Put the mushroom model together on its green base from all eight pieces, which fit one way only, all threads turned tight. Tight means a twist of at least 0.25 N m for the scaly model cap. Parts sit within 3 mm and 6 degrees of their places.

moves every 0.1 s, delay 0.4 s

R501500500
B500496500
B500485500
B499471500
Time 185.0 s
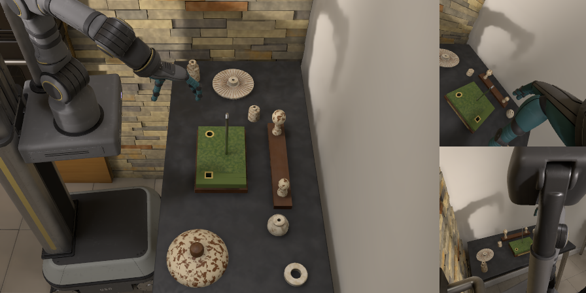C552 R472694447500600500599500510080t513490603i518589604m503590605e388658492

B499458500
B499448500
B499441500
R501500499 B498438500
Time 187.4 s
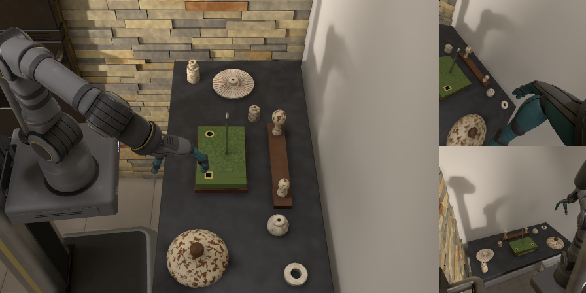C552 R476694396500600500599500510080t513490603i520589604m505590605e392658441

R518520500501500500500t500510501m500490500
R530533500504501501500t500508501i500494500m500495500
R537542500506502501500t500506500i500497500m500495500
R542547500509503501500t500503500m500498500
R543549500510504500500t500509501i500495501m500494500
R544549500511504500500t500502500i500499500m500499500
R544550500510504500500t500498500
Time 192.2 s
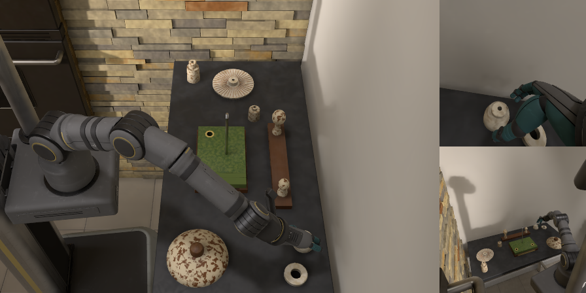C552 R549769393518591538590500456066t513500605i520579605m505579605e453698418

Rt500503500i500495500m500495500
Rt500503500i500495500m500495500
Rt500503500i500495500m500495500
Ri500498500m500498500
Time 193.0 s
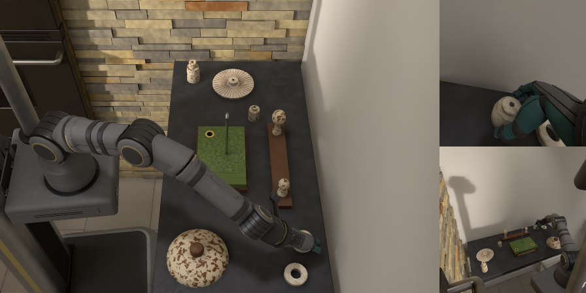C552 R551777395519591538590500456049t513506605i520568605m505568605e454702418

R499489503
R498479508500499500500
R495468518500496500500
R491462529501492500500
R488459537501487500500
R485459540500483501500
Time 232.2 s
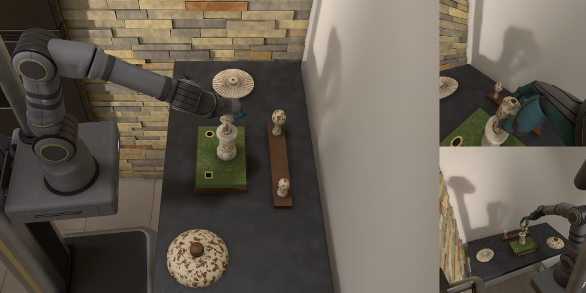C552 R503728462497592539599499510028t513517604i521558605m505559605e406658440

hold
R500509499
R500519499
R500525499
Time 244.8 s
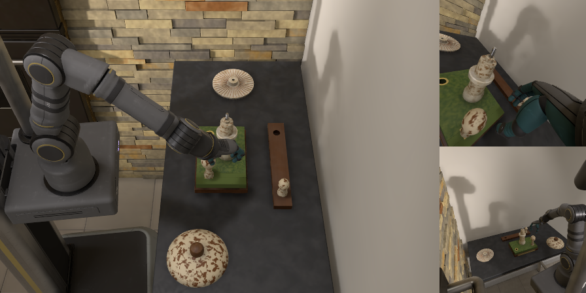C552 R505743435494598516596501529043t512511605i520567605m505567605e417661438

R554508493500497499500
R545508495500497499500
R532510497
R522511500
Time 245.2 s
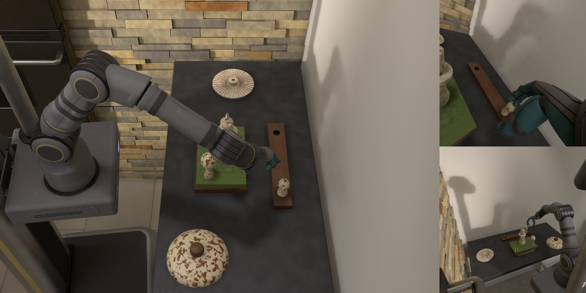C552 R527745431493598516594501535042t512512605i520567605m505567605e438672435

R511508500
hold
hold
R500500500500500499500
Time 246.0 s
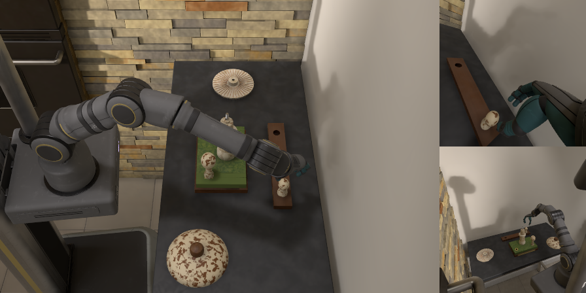C552 R542750430493599516593500537042t512512605i520567605m505567605e449685433

R498528504
R498532505t500503500i500497500m501497500
R498527505t500505500i500495500m501495500
R499521503i500495500m500495500
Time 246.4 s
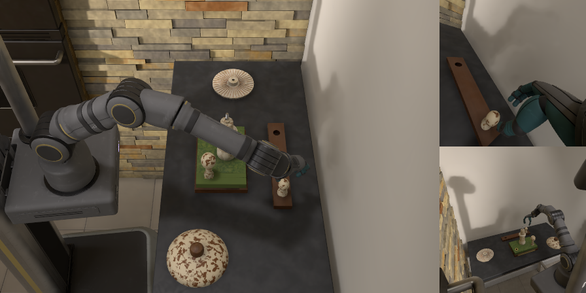C552 R542754430494599516593500538042t512512605i520567605m505567605e450686433

R499511502t500504500i500495500m500495500
Rt500504500i500495500m500495500
Rt500504500i500495500m500495500
Rt500505500i500495500m500495500
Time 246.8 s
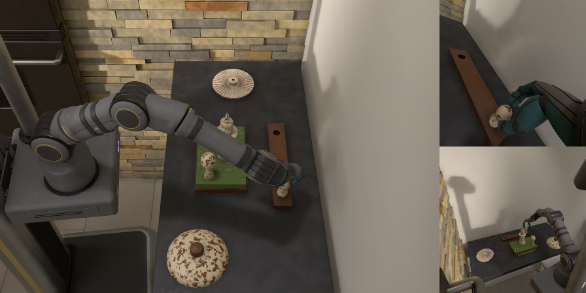C552 R541763432494599515593500538034t513516605i520562605m506562605e451688432

Rt500500499i500495500m500497500
Rt500502500i500499500m500499500
Rt501513497i499495499m500495498
Rt502524493i498491497m499491496
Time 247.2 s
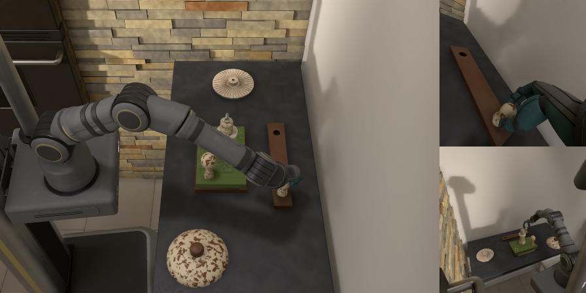C552 R541764432494599516593500538025t513519605i520557605m505557606e451688432

Rt503528490i498488496m499487495
R500497500i498487495
R500486500501501500500t503526490i498486495m500486494
R500474503
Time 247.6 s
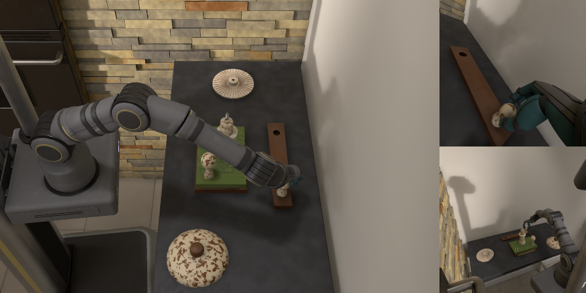C552 R541764432494599516593500538022t513521604i520556606m505556605e451688432

R499467514
R498466528
R494468542
R490469551
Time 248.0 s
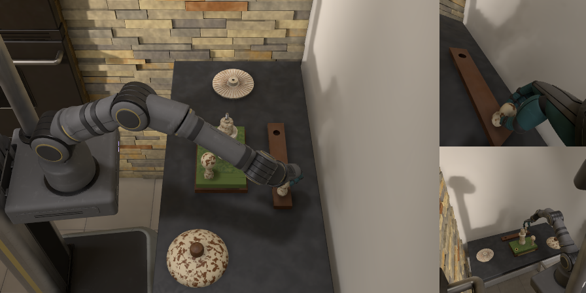C552 R541760432494598516593500537021t513522604i520555605m505556605e450686433

R483472554e478476527
R477475555
R470479552
R464482549
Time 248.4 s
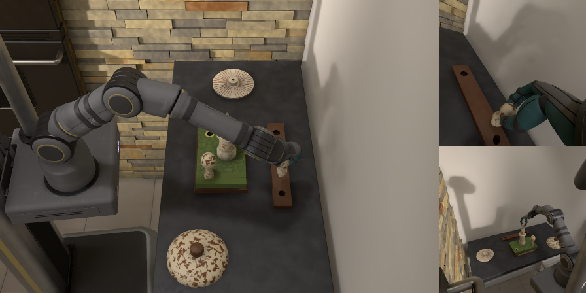C552 R539747448494598516593499537021t513522604i520555605m505556605e445679439

R457487544
R451492540
R445499533
R442505525
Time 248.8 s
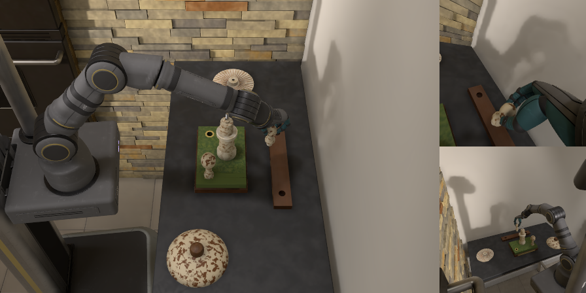C552 R527740467494599516593499536021t513522604i520555605m505556605e434670447

R442512518
R446518511
R455525506
R466528502
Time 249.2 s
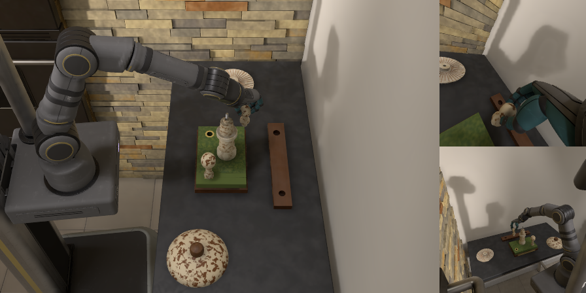C552 R510739478495599516593499536021t513522604i520555605m505556605e418662448

R481528500
R492523498
R499515498500500501500
hold
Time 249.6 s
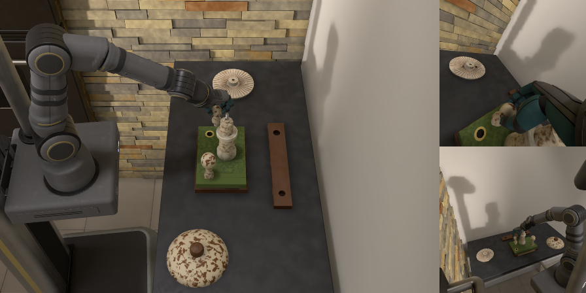C552 R491749481495599516593499537021t513522604i520555605m505556605e409659445

hold
hold
R500500500
R500501500
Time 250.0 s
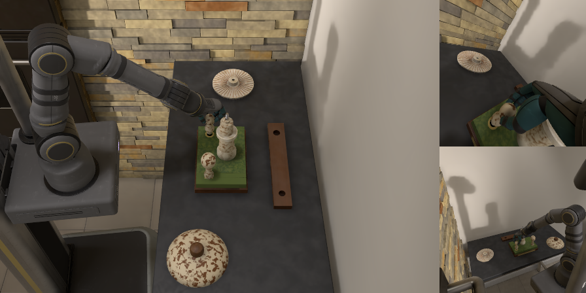C552 R490754481494598516593500537021t513522604i520555605m505556605e411659445

R499503500
R500504499
R500505499
R501505499
R500506499
R501499500
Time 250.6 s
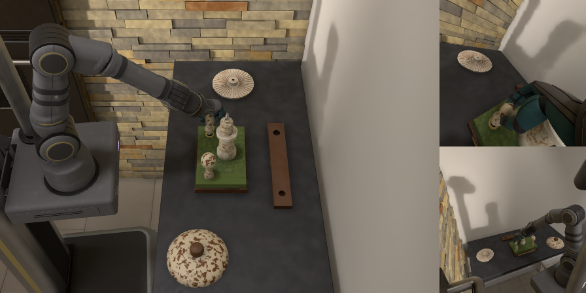C552 R490755481494598516593500537021t513522604i520555605m505556605e411659446

hold
hold
hold
R500500499
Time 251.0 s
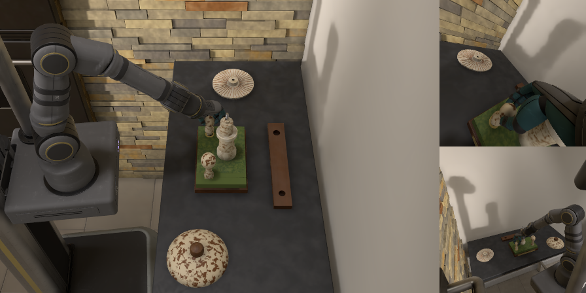C552 R490755481494598516593499536021t513522604i520555605m505555605e412659446

hold
hold
R501499499
R501499499500500499500
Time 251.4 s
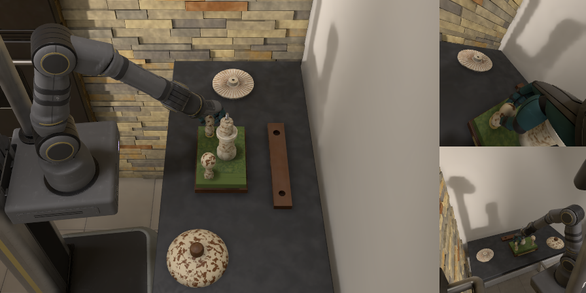C552 R490755481494598516593500537021t513522604i520555605m505555605e412659446

R501501499
R501504500
R500505500
R500505500
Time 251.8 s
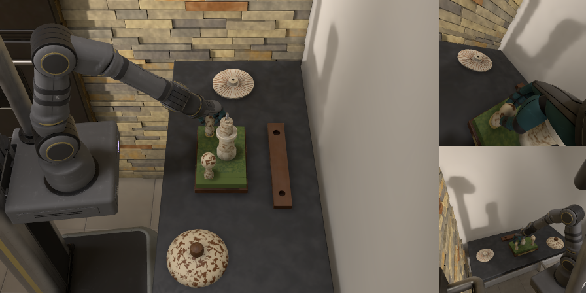C552 R490755481494598516593500537021t513522604i520555605m505555605e412659446

R500505499
R501505499
R501505499
R500505500
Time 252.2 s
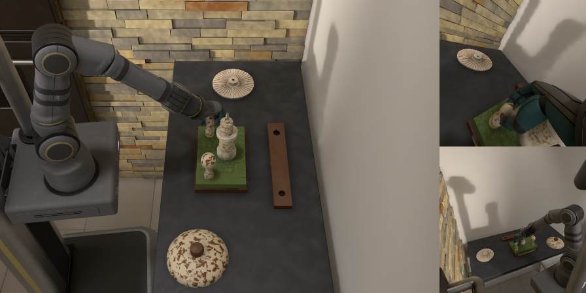C552 R490756481495599516593499537021t513522604i520555605m505555605e412660446

R500505500
R500504499t502526491m499487495
R501502499
hold
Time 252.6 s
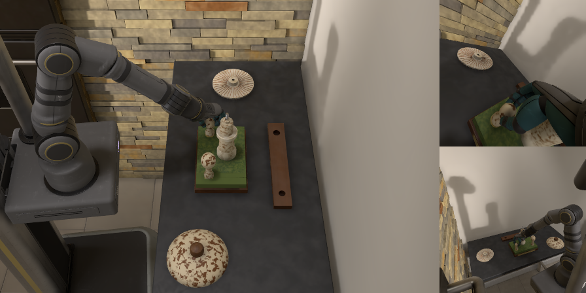C552 R490758481495599516593499537021t513522604i520555605m505555605e414660446

hold
R501501499500499500500t501519494i498490497m500491497
R501501499500498500500t500506499i500497499m500497499
Rt500499500i500501500m500501500
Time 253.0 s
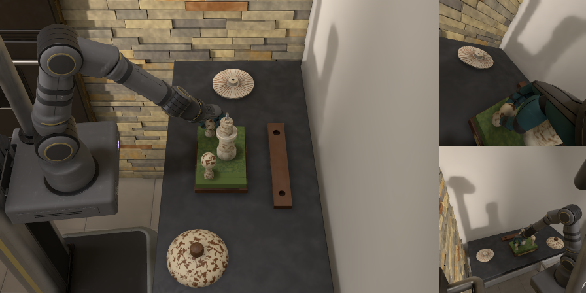C552 R490759481495599516593499537021t513522604i520555605m505555605e415660446

R500500500t500499500i500502500m500501500
R499493504t500499500i500502500m500502500
R497485512500499500500t500501500i500501500m500501500
R495481527499495500500t500497500i500503500m500504500
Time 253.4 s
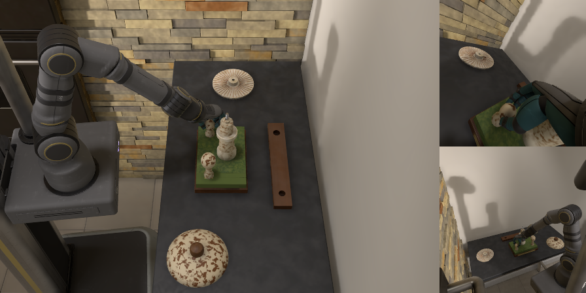C552 R490759481495599516592499538023t513520605i520556605m505556605e415660446

R495484540498491500500t500492500i500509500m500509500
R497490549497486499500
R501494551497482498500m501506500
R504497552497480498500t500498500
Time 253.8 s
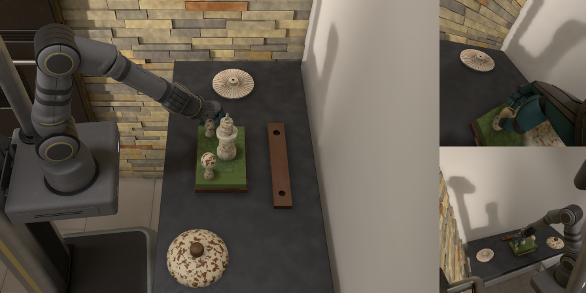C552 R489755485494599516592499540027t513519605i520558605m505558605e412660446

R508499551497479498500
R511501550497479498500
R515502549497479497500
R518503548498479497500
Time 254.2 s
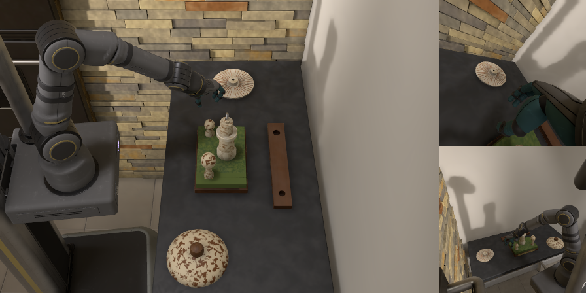C552 R489753503493599510581500558042t513511605i520566605m505567605e416661452

R521504547498479496500
R524506544498479496500
R526507541499480496500
R526509536499483497500
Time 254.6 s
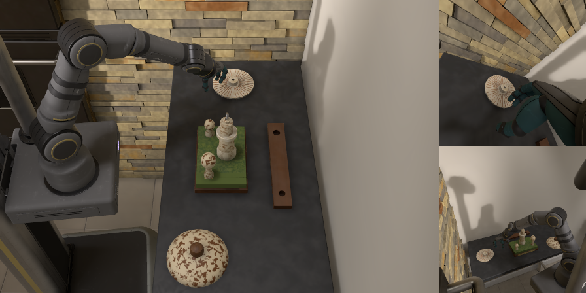C552 R494753521494600504563501578043t513511605i520567605m506567605e425668461

R526510530500487497500
R521512522500491498500
R515512514
R508508507
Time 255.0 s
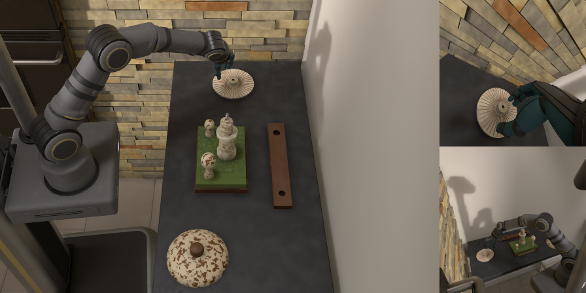C552 R503756537498600500542501591043t513511605i520567605m506567605e437680469

R504503502
hold
hold
hold
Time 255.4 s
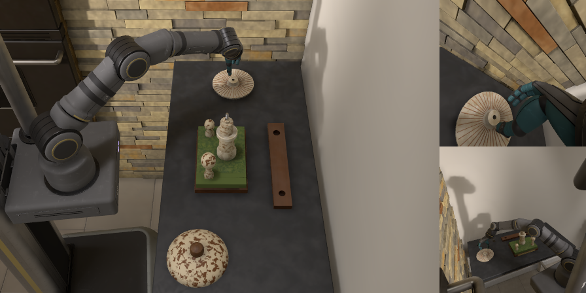C552 R509761543499600499534501594043t513511605i520567605m506567605e443691474

hold
hold
hold
R500499498
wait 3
R499509499
R499518500
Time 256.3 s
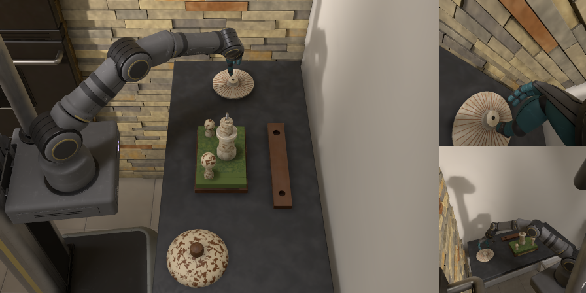C552 R509761543499600500535501594043t513511605i520567605m506567605e443691474

R499528500501499499500
R501531500t500504500i500497500m500497500
R500529498t500506500i500495500m500495500e504511503
R500522499500500500500m500495500
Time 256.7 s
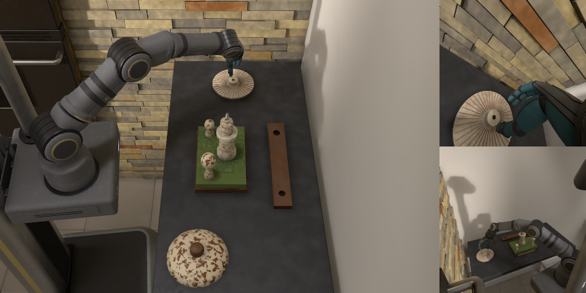C552 R509765544499600500535501594043t513511605i520567605m506567605e443692474

R500512499t500505500i500495500m500495500
Rt500505500i500495500m500495500
R500500499i500495500m500495500
Rt499500500i500495500m500495500
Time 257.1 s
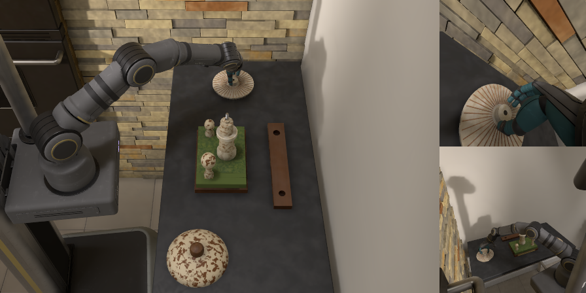C552 R509774544500600500534500594034t513516605i520563605m505563605e445696475

Rt500504499i499498499m500498499
Rt501516496i499494498m500494497
Rt503526492i498490497m499491496
Rt503528490i498488496m499489495
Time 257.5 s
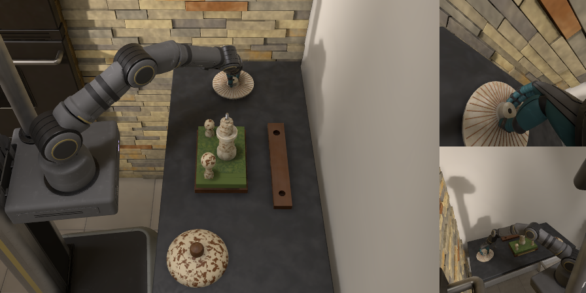C552 R509775544500600500534500594027t513518605i521558606m505557606e445697475

Ri498487496m499487495
R500497499i498486496
R500488496t502525491
R500476492500501500500
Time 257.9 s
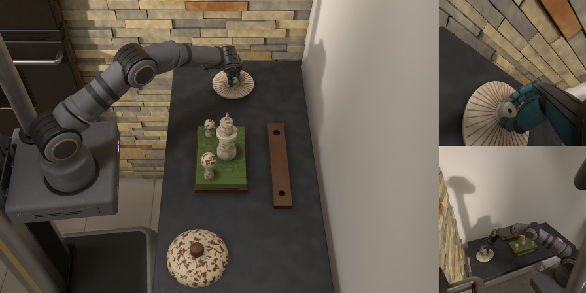C552 R509775544500600500534500594024t513521604i520558605m505557605e445697475

R499464482
R498456473500500500500
R497453465500498500500
R497452460500497501500
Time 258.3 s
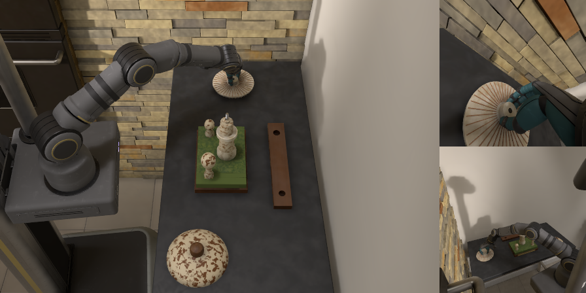C552 R509770542500600500535500594023t513521604i520558605m504557605e445694474

R497454458500497501500
R497455456500497500500
R496457455500497500500
R496457454
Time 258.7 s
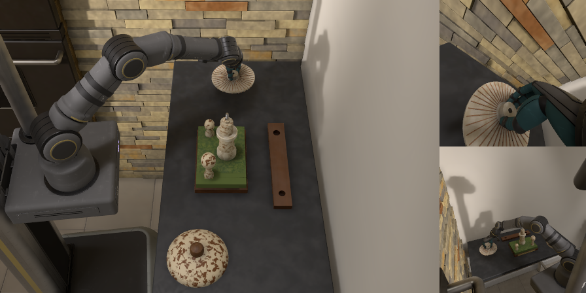C552 R508756532500600500533500594023t513521604i520558605m504557605e440682466

R496459453500497501500
R497460452499497501500
R497462451499497501500
R497463449500497500500
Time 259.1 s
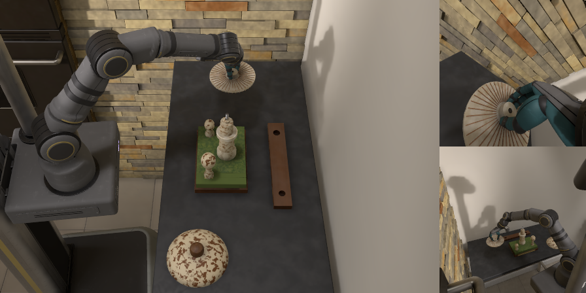C552 R507740516501600501530499595023t513521604i520558605m504557605e434672457

R496465448500497500500
R496467447500497500500
R496470445499497501500t501525491
R496474444500497501500
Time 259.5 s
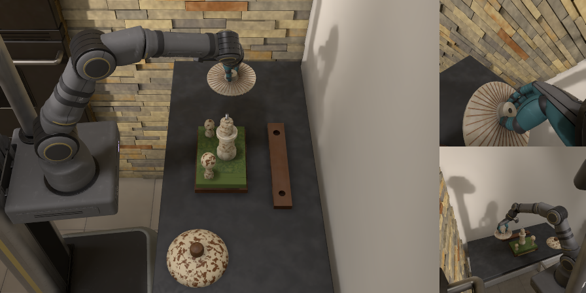C552 R505725496501600501526499597023t513521604i520558605m504557605e428666449

R496482444
R496492448500498500500
R497505459
R498516473
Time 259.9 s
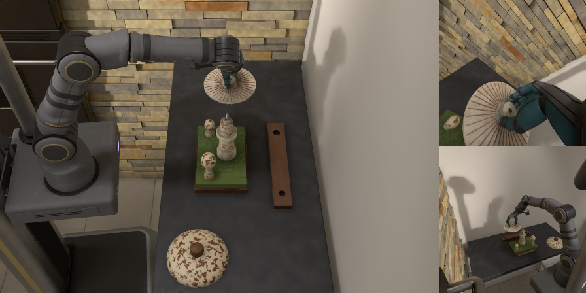C552 R504716479500600500523500597023t513521604i520558605m504557605e423663444

R500522487
R500522495
R500514499
R500506499
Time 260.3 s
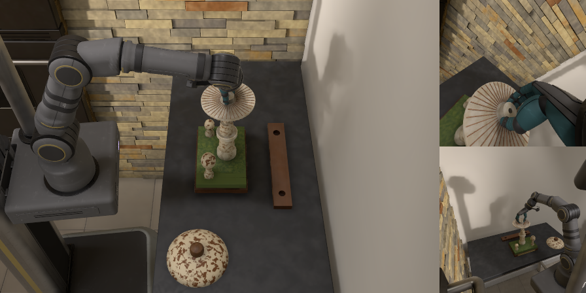C552 R502716464501600501521499598023t512521604i520558605m504557605e422663440

hold
hold
hold
hold
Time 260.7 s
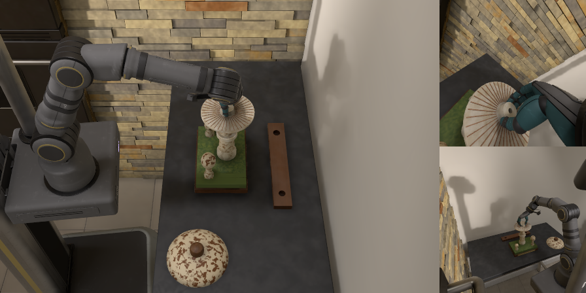C552 R502722462500600500521500598023t512521604i520558605m504557605e423663440

R500500500
R499502500
R499504500
R499505500
R500505500
R500505499
R501505499
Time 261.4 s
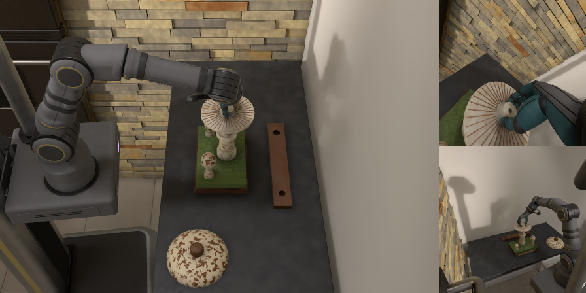C552 R502723463500600500521500598023t512521604i520558605m504557605e423663440

R501505499
R501505500
R500505500
R500505500
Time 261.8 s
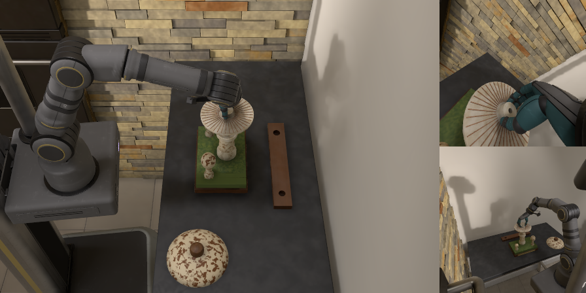C552 R502725463500600500521500598023t512521604i520558605m504557605e423663440

R500505499
R500505499
R500505499
hold
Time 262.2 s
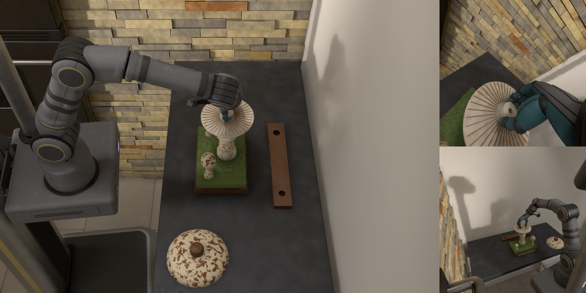C552 R502727463500600500521500598023t512521604i520558605m504557605e423663440

hold
hold
R500500500500499501500t500513496i499493498m501494498
R500500500500498501500t501500500i500499500m500499500
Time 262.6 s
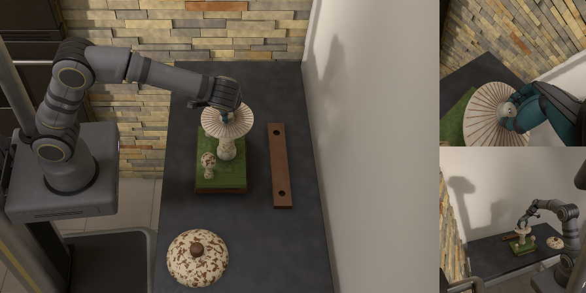C552 R502729463500600500522500598023t512521604i520558605m504557605e424663440

R500500500500498500500t500499500i500501500m500501500
R500498499t500499500i500502500m499502500
R500489499t500499500i500502500m500502500
R500478497t500500499
R498468492t500494500i500506500m500506500
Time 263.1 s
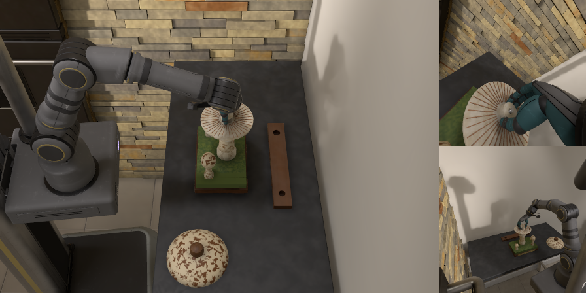C552 R502729463500600500520500598027t512519604i520558605m504558605e424664440

R496465483t500492500i500508500m501508500
R493474472i500506500
R491488461m501503500
R488503452t500499500
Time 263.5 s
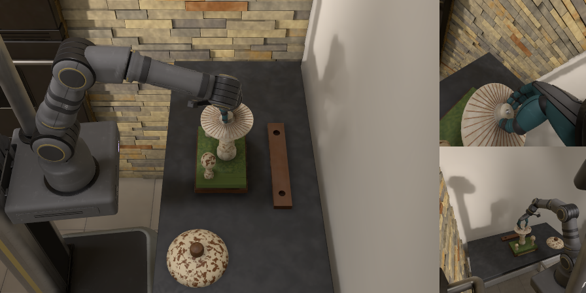C552 R502724462500600500519500598029t512518604i520560605m504560605e423663439

R487513447
R487520446
R487525446
R487527447499501501500
